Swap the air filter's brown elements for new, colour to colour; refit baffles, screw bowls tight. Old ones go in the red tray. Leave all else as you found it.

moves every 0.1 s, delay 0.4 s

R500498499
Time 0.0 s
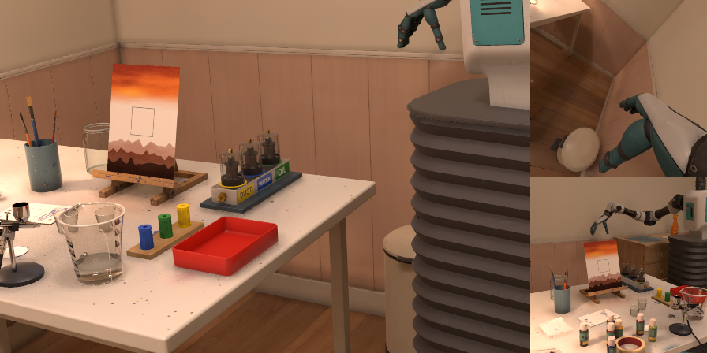C517 R594594810500600500424500565096t515488623i521606624m504606625r487607622l472604602e665567737

hold
Ri501500500r500489501l500498501
R500498498i502500500m501500500r500458494l502476507
Ri502500500m502500500r502437467l506446496
Rm502500500r503450448l507440468
Rl505462455
Rl501489465
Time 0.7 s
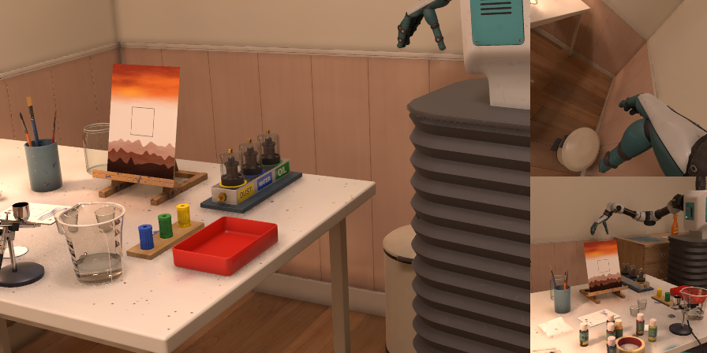C517 R594594810500600500424500565096t515488623i522605624m504606625r487599622l472602603e665567737

Rl500500486
Rr500501495l500501494
R500496499
R500490499e499494499
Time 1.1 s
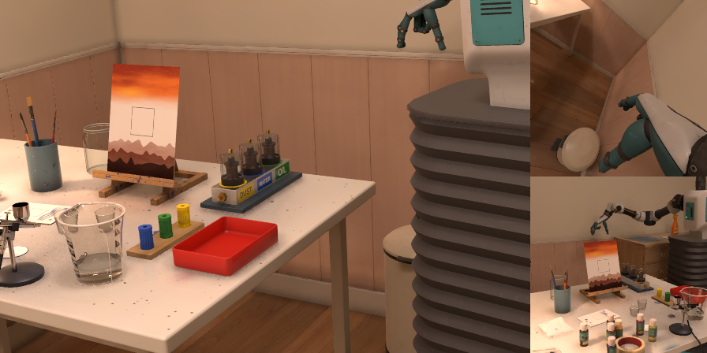C517 R594594810500600500424500565096t515488623i523606624m506606625r490539572l479537570e665567737

R500483498e498489498
R501476498501500500500e497485498
R500475498e496484499
R500473499e494483499
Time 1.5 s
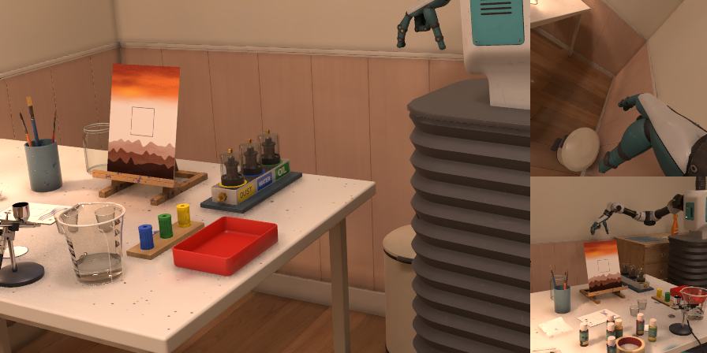C517 R594594810500600500424500565096t515488623i523606624m506606625r490540567l478539560e665567737

R500474499e494483499
R500478499e496483498
R499479498e496483498
R500477498e496481498
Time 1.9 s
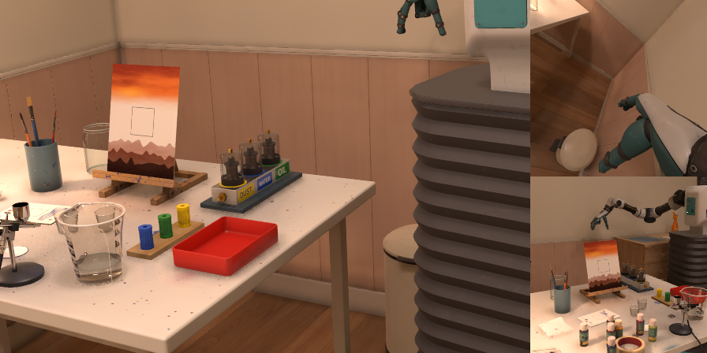C517 R595584810500600500424500565096t515488623i523606624m506606625r490540566l478539560e664561736

R500478499e497481498
R500477499e496481499
R499479499e497482499
R500480498e498482499
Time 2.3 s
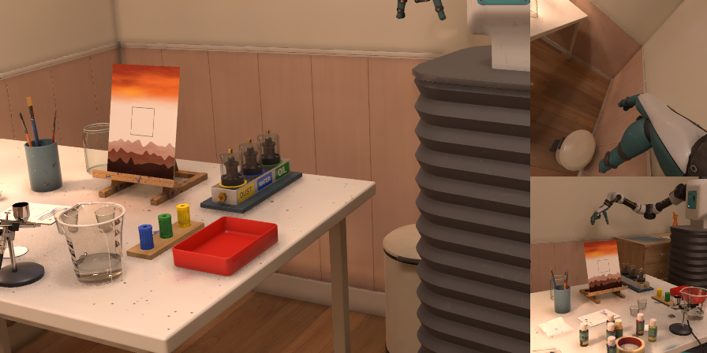C517 R595573810500600500424500565096t515488623i523606624m506606625r490540566l478539560e661552736

R500481498e498482499
R500481499e498482499
R499481499e498481499
R499482498e499480498
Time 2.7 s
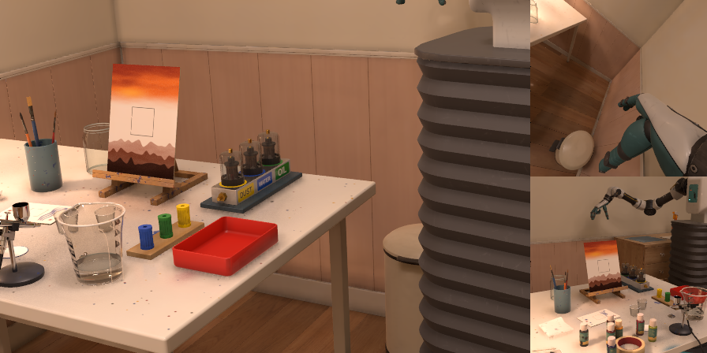C517 R595565810500600500424500565096t515488623i523606624m506606625r490540566l478539560e660546735

R500486498e500483498
hold
R500498499
hold
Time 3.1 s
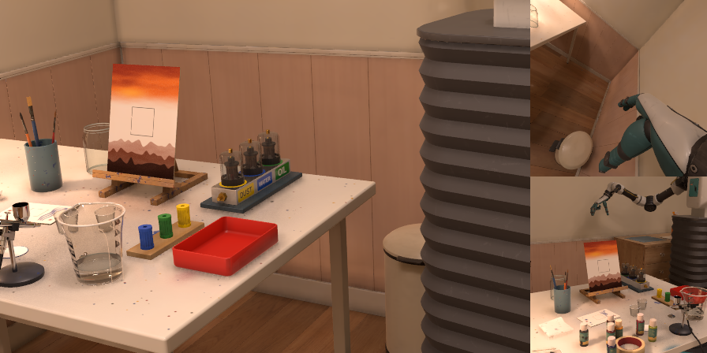C517 R594557810500600500424500565096t515488623i523606624m506606625r490540566l478539560e659538735

hold
R500496498500500500500
R500497498
B500504505
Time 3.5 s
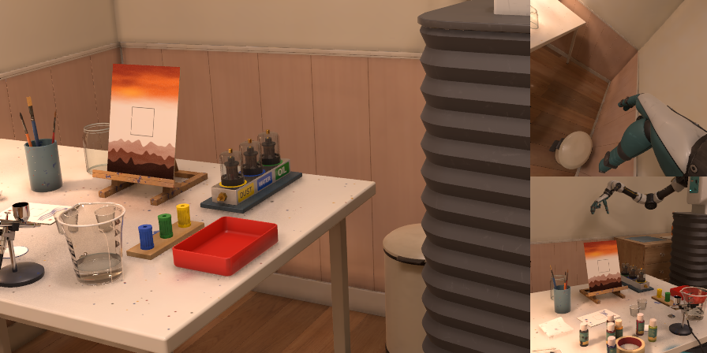C517 R595556810500600500424500565096t515488623i523606624m506606625r490540566l478539560e659534734

B500513516
B500523530
B500533543
B500542554
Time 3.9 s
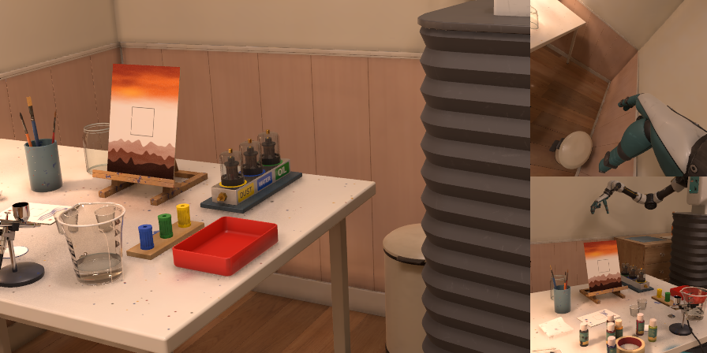C517 R595556810500600500424500565096t515488623i523606624m506606625r490540566l478539560e659534734

B500549562
B499555569
B498557573
B498558575
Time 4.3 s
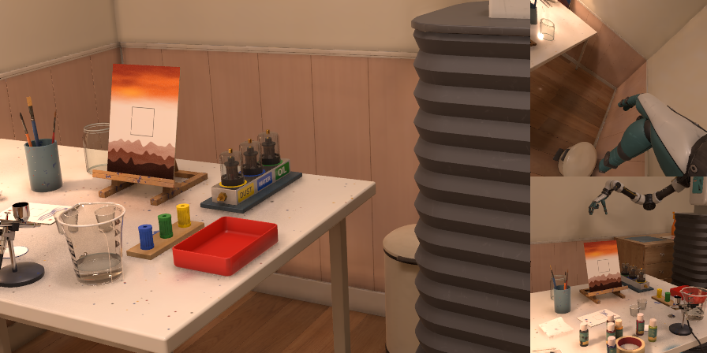C517 R570556799500600500418500557096t515488623i523606624m506606625r490540566l478539560e645534731

B498557574
R502498500 B498554570
B498550565
B499543555
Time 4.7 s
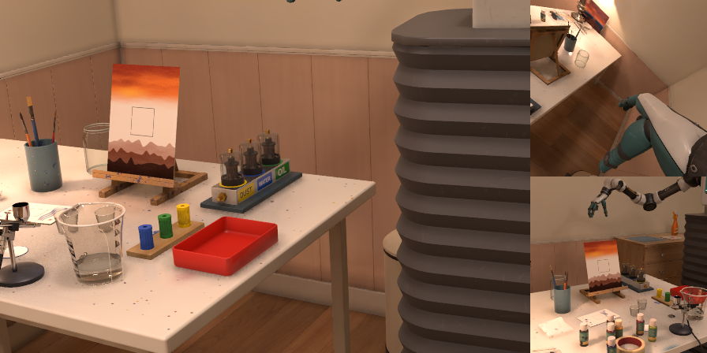C517 R520555768500600500408500538096t515488623i523606624m506606625r490540566l478539560e609534719

B500535546
B500525534
B500515520
hold
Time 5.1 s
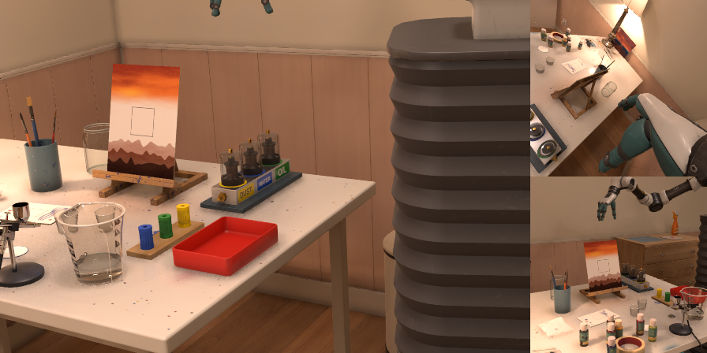C517 R480555730500600500402500519096t515488623i523606624m506606625r490540566l478539560e577534699

hold
hold
hold
hold
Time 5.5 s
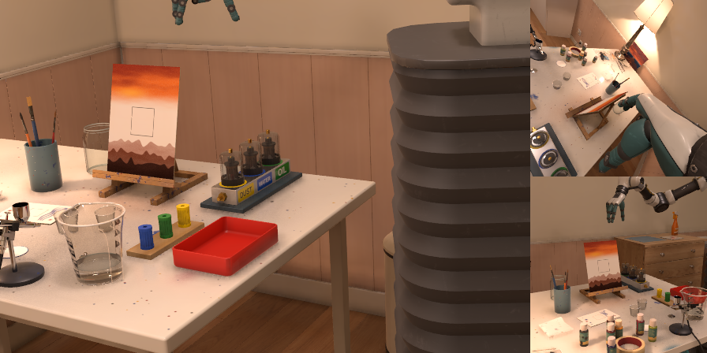C517 R466555711500600500401500510096t515488623i523606624m506606625r490540566l478539560e562534686

hold
hold
hold
hold
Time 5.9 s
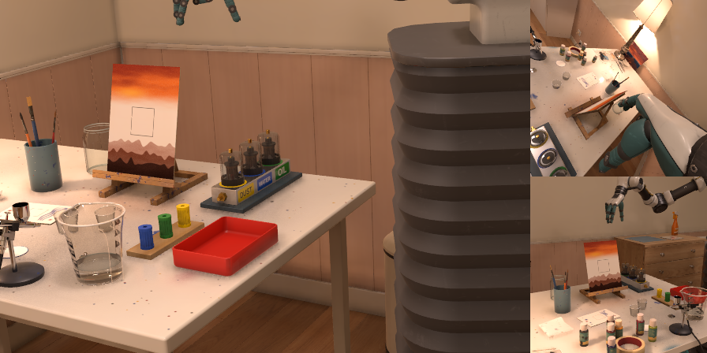C517 R466556712500600500401500510096t515488623i523606624m506606625r490540566l478539560e562534686

R502501499500508500500t500508501i500489501m500492500
R504504498500516500500t500512501i500485501m500488500
R505507498500519500500t500513501i501487500m500488500
R506508498500520500500t500512500i501489500m500488500
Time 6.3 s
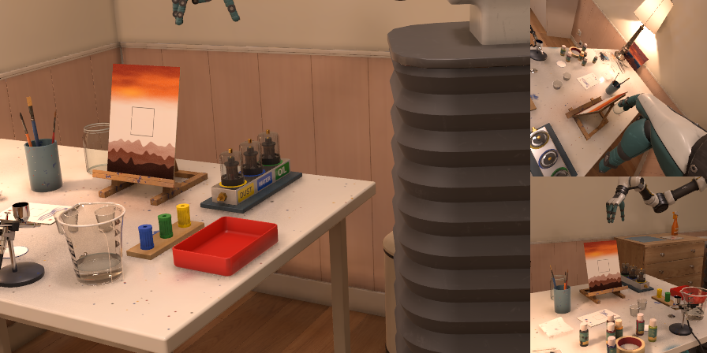C517 R466555711500600500401500510096t515488623i523606624m506606625r490540566l478539560e562534686

R508511499500520500500t500513500i500488500m500488500
R509513499500519500500t500512500i500495500m500488500
R509515499500519500500t500505500i500495500m500495500
R509515499501519500500t500504500m500495500
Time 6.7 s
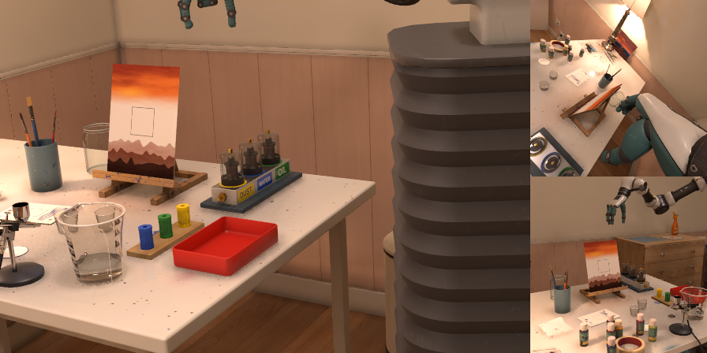C517 R467558711500600500405500532076t515501624i524590625m506594625r490540566l478539560e564537685

R510516498500520499500t500504500i500496500
R510516498500520499500t501521497i499489499m500489498r500500497l501501498
R510515499500519500500t500507499i500496499m500496499r500500499l500500499
R510516499500519500500t500495500i500503500m500502500
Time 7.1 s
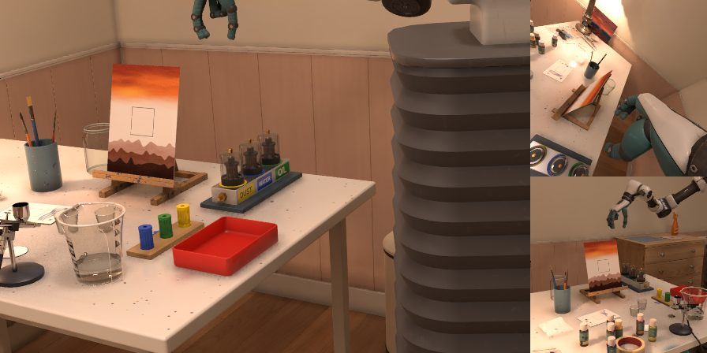C517 R471564711499600500418500558054t515513624i524581625m506582625r490540566l478539560e566542682

R510516499501519500500r500500501l500500501
R510516499501519499500r500500501
R510515499500519499500
R509515499500520500500
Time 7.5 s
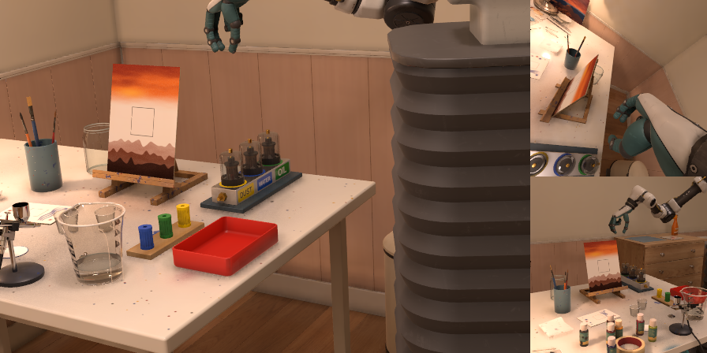C517 R475572711499600499438500579034t515525623i523573625m506574624r490540565l479539559e566549676

R509516499500519500500
R510516499500519500500
R510515499500519500500
R510515499500519499500
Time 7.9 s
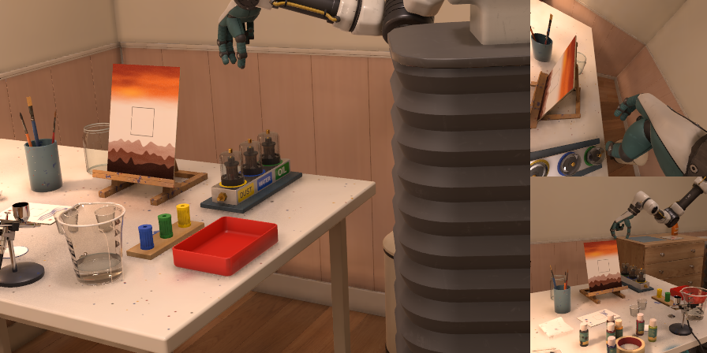C517 R480580711500600500467500594049t515515624i524579625m506579625r490540566l479539559e563557667

R509515499500519499500
R509516498501520500500
R509516499501519500500
R509516499500519500500
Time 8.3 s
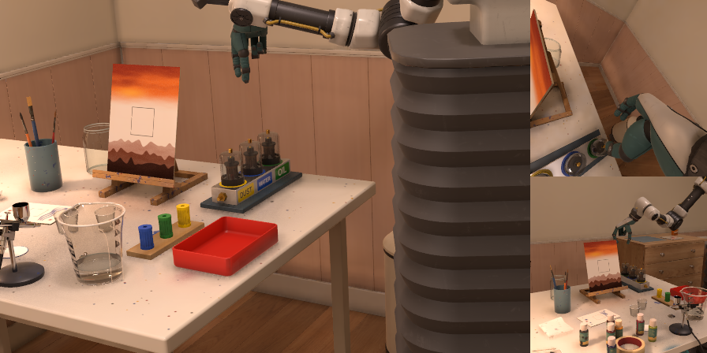C517 R483587711499600499491500600049t515515624i524579625m506579625r490540566l479539559e561560663

R509516499500519500500
R509516499500519500500
R509516499500520500500
R507514499500519500500
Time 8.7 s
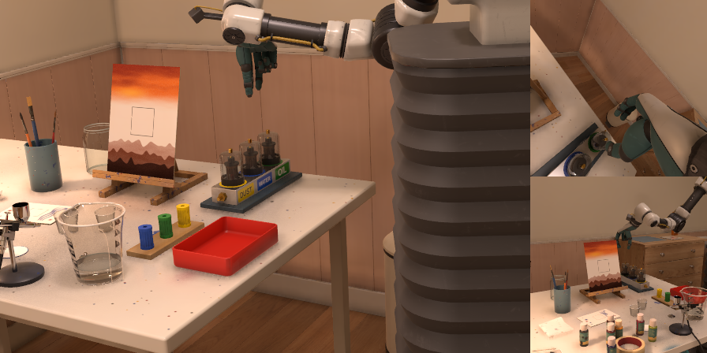C517 R487594711500600500520500598049t515515624i524579625m506579625r490540566l479539559e557562658

R507513499500519499500
R506512499500519500500
R505510499500519500500
R504507499500518500500
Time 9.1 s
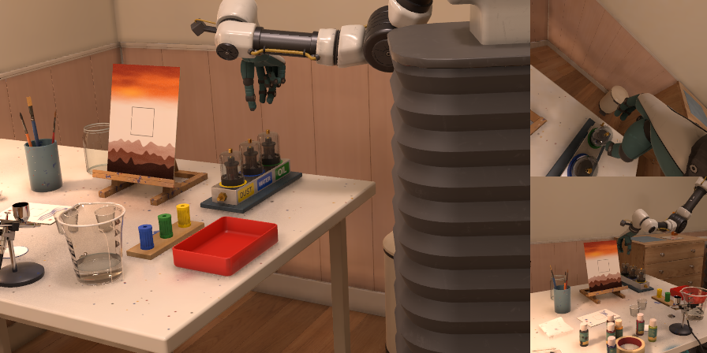C517 R491602711499600500547500588049t515515624i524579625m506579625r490540566l479539559e553563654

R502503499500512500500
hold
hold
hold
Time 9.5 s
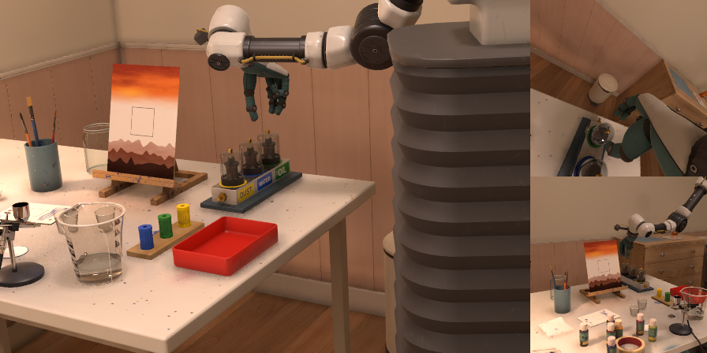C517 R493608710500600500572500569049t515515624i524579625m506579625r490540566l479539559e545560653

hold
hold
R502496498
hold
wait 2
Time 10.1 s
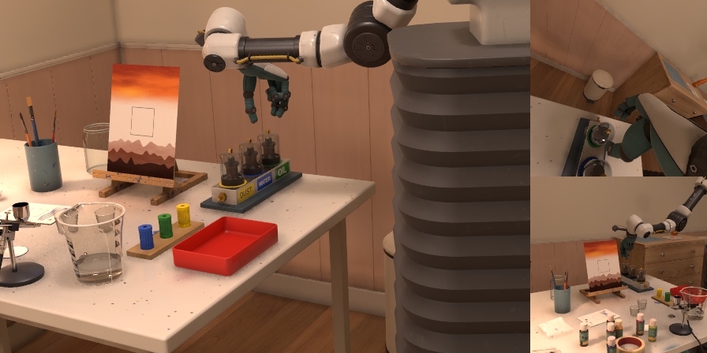C517 R493608710500600500575500566049t515515624i524579625m506579625r490540566l479539559e544560653

R501500499
R502504499
R502510499
R502515499
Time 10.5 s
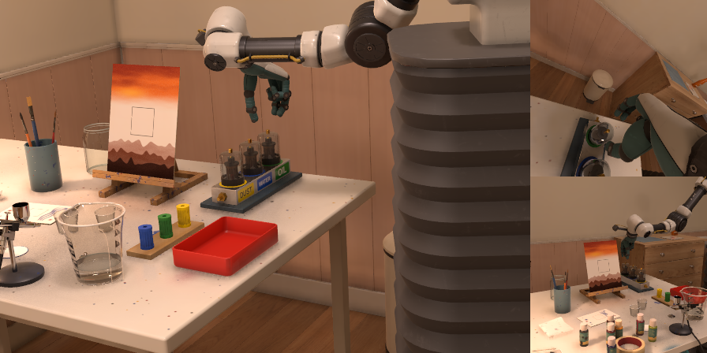C517 R493608710500600500575500566049t515515624i524579625m506579625r490540566l479539559e545560653

R501517499
R501517499
R500513499501500500500
R501510499
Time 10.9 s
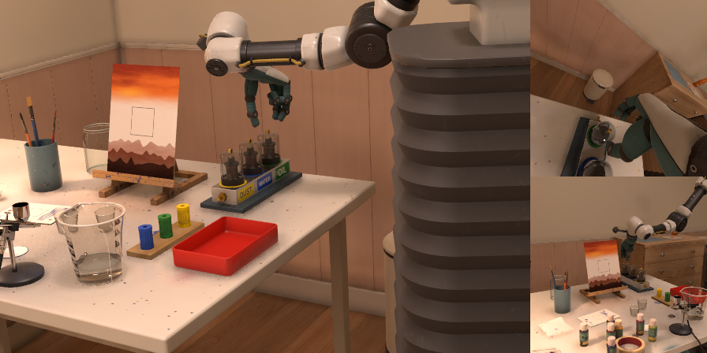C517 R494611710500600500575500566049t515515624i524579625m506579625r490540566l479539559e545560652

R501505499
hold
hold
Rt500506500i500495500m500495500
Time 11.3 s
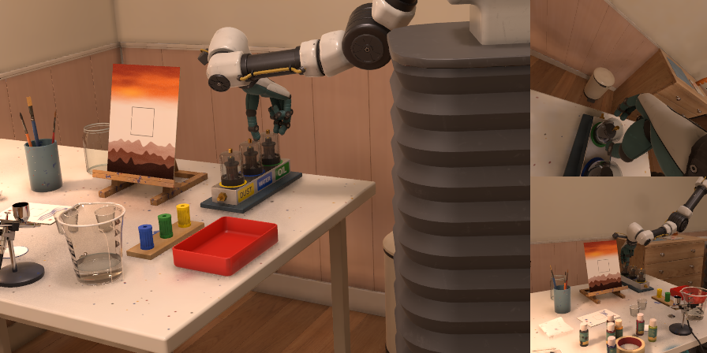C517 R494619710500600500575500566049t515515624i524579625m506579625r490540566l479539559e543560651

R501498499500499500500m500491500
R501498499500498500500i500495500m500496500
R501498499500496500500t500501500i500499500m500501500
R501498499500493500500t501513498i499494499m500495498r500500499l500500499
R501498499500490500500t501526494i499488498m500488497r500500497l500500497
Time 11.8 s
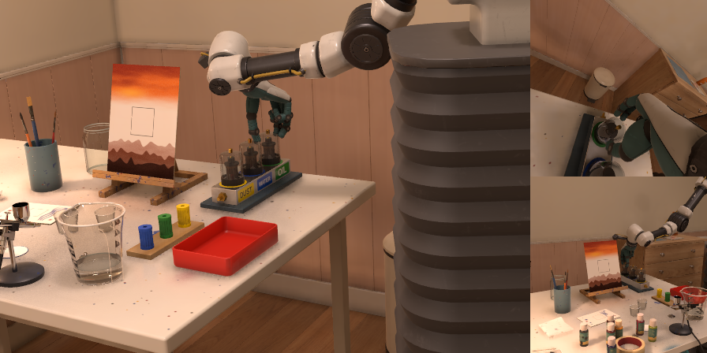C517 R494620710500600500575500566044t515517624i524576625m506576625r490540566l479539559e543560650

R501498499500487500500t502534490i498483496m500484495l501500497
R501498499500487500500r500500497
R501498500500492501500t499534489i499482496m500484495r500500497l501501498
R500498500l501500498
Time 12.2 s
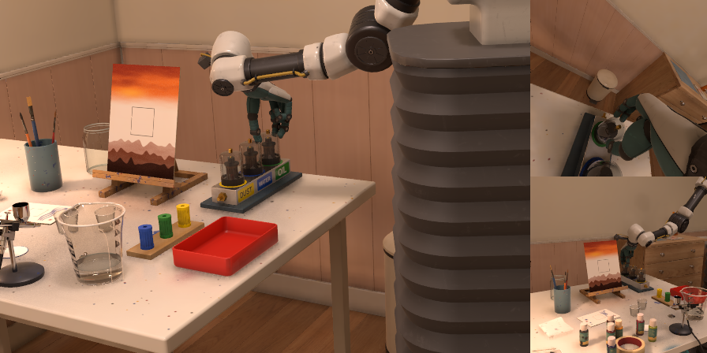C517 R494620710500600500569500572041t516519624i523575625m506574625r490540565l479539559e545561650

Rt496534489r500500497l500500498
Rr500500497l500500498
R500498500500497500500t495533489m500486495l500500498
R500498500500486500500t494532490i499484497r500501498l500501498
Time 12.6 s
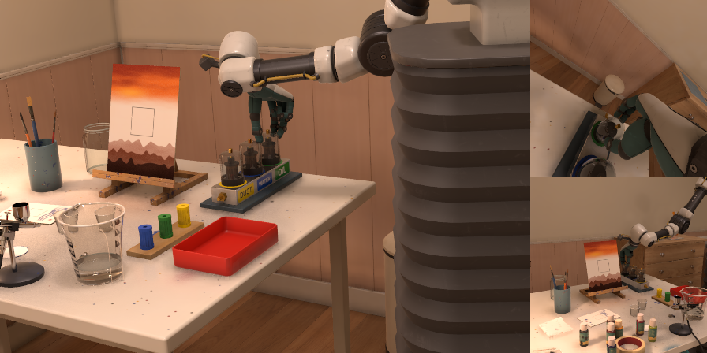C517 R494620710500600500559500581038t520520624i523574625m505572625r490540561l479540556e550564650

R500498500501473500500
R500498500501459500500t494530491m501487496r499501498l500501499
R500498499500449500500i498485497r499501499l500501499
R501498499500444500500
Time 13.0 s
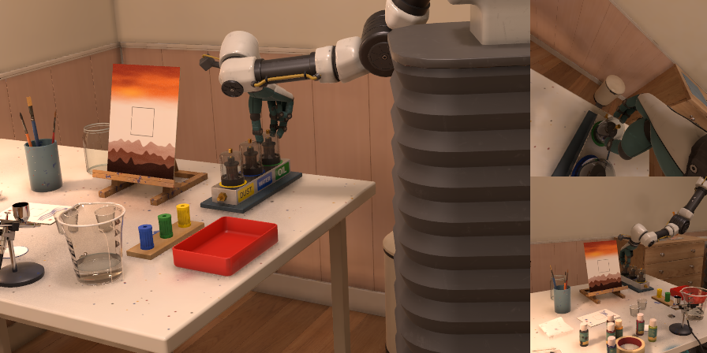C517 R494620710500600499556501583038t519520624i524574625m505572625r491540559l479540553e550564650

R502498499500443500500t501529491r500502499l500501499
R502498499500443500500
R502498499499444500500
R501498499499451501500
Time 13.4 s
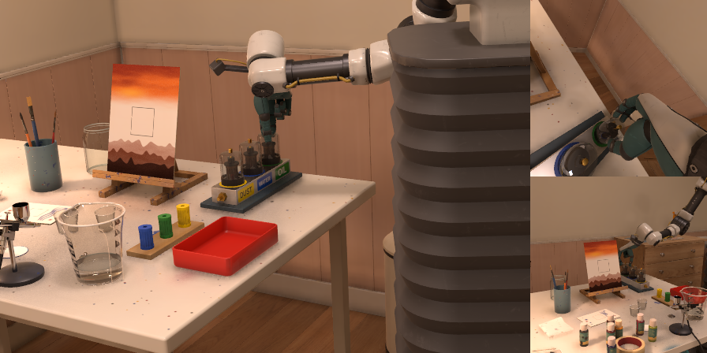C517 R493620710501600500497500600039t513520624i525573626m506574625r490541557l478541551e566567653

R501498499499460501500t502528492i498486496
R501498499500464500500
R501498500500466500500
R501498500499468500500
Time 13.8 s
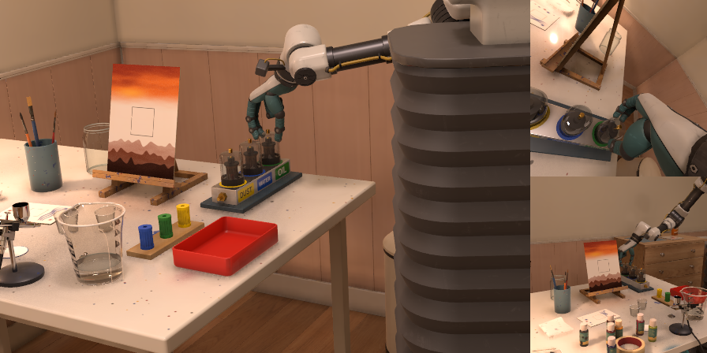C517 R494620710501600500425500566039t513520624i524574626m506574625r490543556l478542551e586560666

R501498500499469499500t503528492i498486497
R501498500499468499500
R501498500499467500500
R501498499500467500500
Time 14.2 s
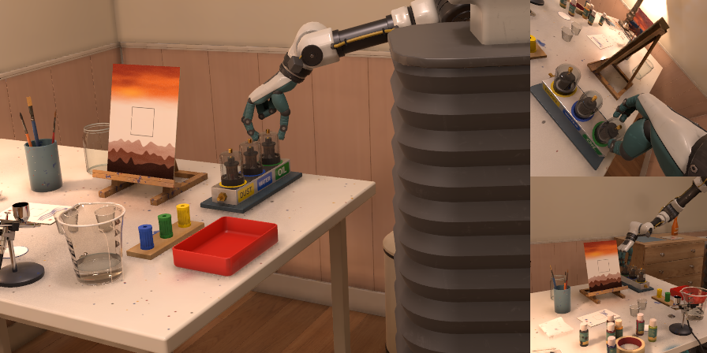C517 R494620710500600501402500519039t513520624i524574625m506574625r490543556l478542551e590550676

R501498499500467499500
R501498499499466499500t503528492
R501498500499464499500
R501498499499464499500
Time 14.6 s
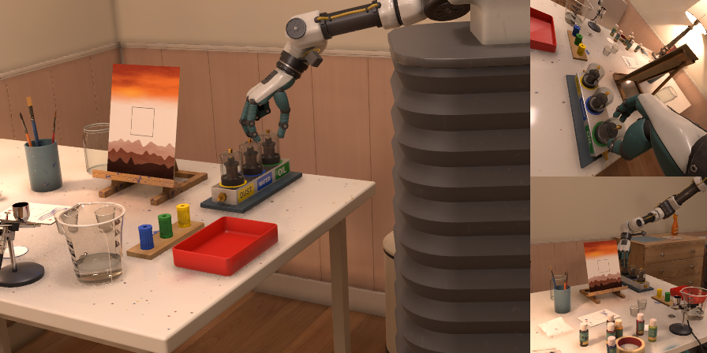C517 R494620710500600501406500466039t514520624i525574625m506574625r490543556l478542551e581545681

R501498498499475499500
hold
R502498497500498500500
hold
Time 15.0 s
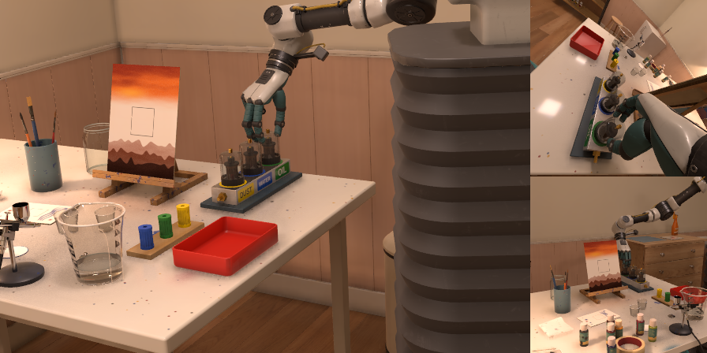C517 R494619711500600501430500429039t515520624i525574625m506574625r490543556l478542551e567546679

Rt501522495i498488498m500488497
R501498498500500499500t501518496i498490498m500490497
Rt500508499i499496499m500496499
R501498498500502500500t500499500i500501500m500501500
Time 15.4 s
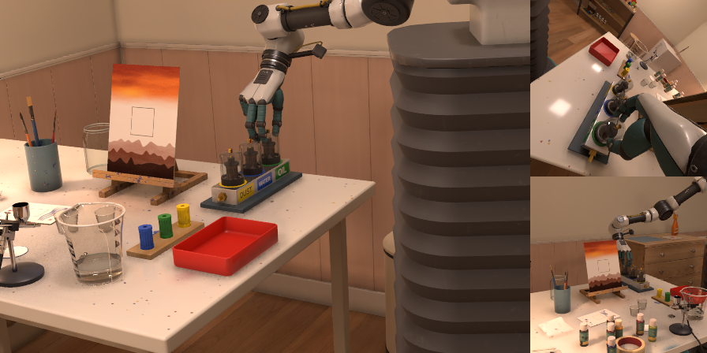C517 R494620710499600500442500419039t515520624i524574625m506574625r490543556l478542551e556545677

R501498498500506500500t500498500i500503500m500503500
R501498499500510500500t500497500i500505500m500505500
R502498500500521500500t501497500
R502498499501533500500t500497500i500501500m500502500r500500501l500500501
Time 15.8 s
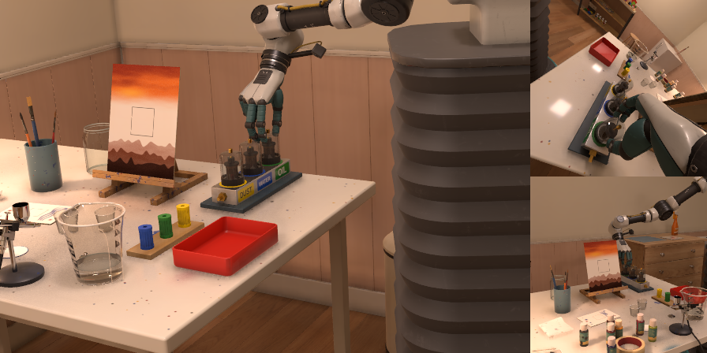C517 R493619710500600500442500419040t515519625i524574625m506574625r490543556l478542551e556545677

R502498498500538500500r500497503l500498504
R501497497500536501500t500500499r500498506l500499503
R500498498500534501500t500501500r500500504l501498505
R499499498500532501500r500500504l500500503
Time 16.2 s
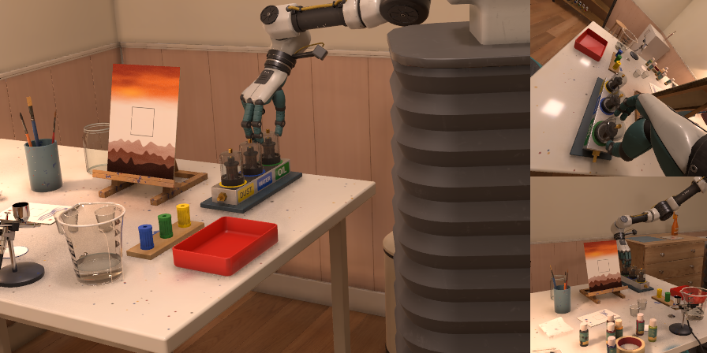C517 R494620711501600501420501441049t515515624i524579625m506579625r490543556l478542551e571546680

R499499498500531500500r500499503l500500502
R500498498500532500500r500499503l500500502
R500498498500532501500r500500502
R500498499500533501500r500500502
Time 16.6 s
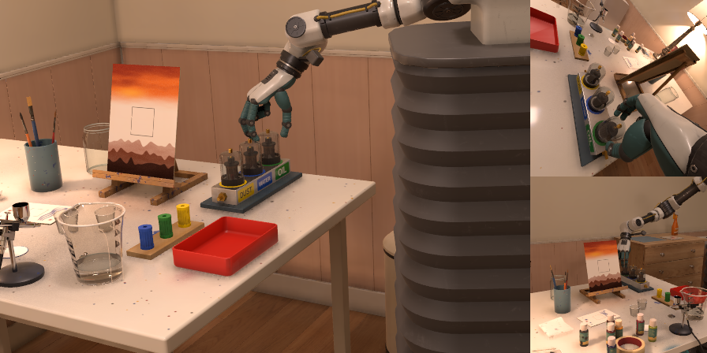C517 R494619710500600500402500482049t515515624i524578625m506579625r490541561l478540556e583545681

R499499499500536500500l501500501
R500499499500538499500
R499499499501542500500
R499499500501548500500l500499501
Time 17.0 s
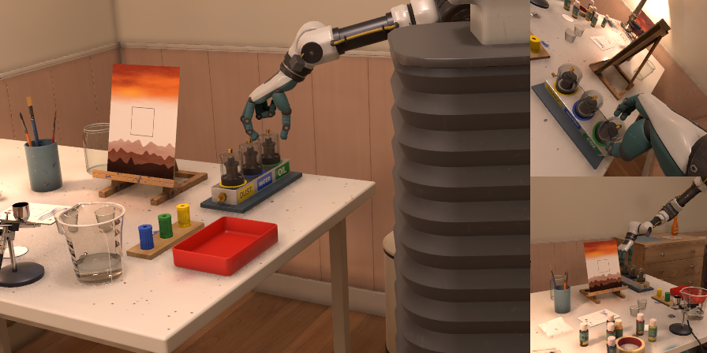C517 R494619710500600500406500533049t515515624i524578625m506579625r490540565l478540558e590551675

R499499500500553499500
R499498499500555499500
R500499499500556499500
R500499499500555499500
